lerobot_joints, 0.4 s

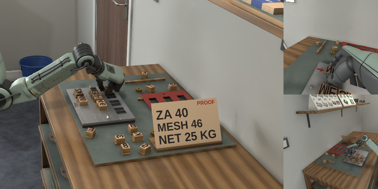R joints 26 6 118 31 -88 7, 576 -71 53, 13 48 -87, 97 -24 1, 17, tips 20 30 148, 21 79 150, 8 54 78, -14 51 69. Torso joints 628. Base. Camera -223 -1646 819, 47 78 -41, 87 -50 5
{"j1.pos": 26.2, "j2.pos": 5.8, "j3.pos": 118.3, "j4.pos": 31.3, "j5.pos": -88.0, "j6.pos": 7.1, "grip.pos": 15, "thumb_x.pos": 19.8, "thumb_y.pos": 30.4, "thumb_z.pos": 148.5, "index_x.pos": 20.6, "index_y.pos": 78.9, "index_z.pos": 149.8, "middle_x.pos": 8.3, "middle_y.pos": 53.7, "middle_z.pos": 77.5, "ring_x.pos": -13.6, "ring_y.pos": 50.8, "ring_z.pos": 69.0, "t1.pos": 628.1, "forward.pos": 0.0, "left.pos": 0.0, "turn_left.pos": 0.0}

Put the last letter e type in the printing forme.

{"j1.pos": 26.2, "j2.pos": 6.4, "j3.pos": 119.2, "j4.pos": 31.3, "j5.pos": -89.3, "j6.pos": 7.9, "grip.pos": 27, "thumb_x.pos": 19.8, "thumb_y.pos": 21.7, "thumb_z.pos": 148.6, "index_x.pos": 19.4, "index_y.pos": 90.2, "index_z.pos": 150.0, "middle_x.pos": 8.3, "middle_y.pos": 53.5, "middle_z.pos": 84.3, "ring_x.pos": -13.5, "ring_y.pos": 48.6, "ring_z.pos": 77.1, "t1.pos": 628.1, "forward.pos": 0.0, "left.pos": 0.0, "turn_left.pos": 0.0}
